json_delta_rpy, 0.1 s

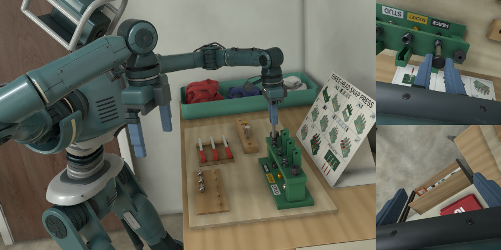R 383 -260 410, 0 0 -100, 0 100 0, 110. L 508 309 215, 0 0 -100, -41 91 0, 21. Base. Camera 763 -889 735, -40 83 -39, 92 38 -12

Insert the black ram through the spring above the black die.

{"left": {"position": {"x": -0.2, "y": 0.0, "z": -4.8}, "grip": 0.00}}
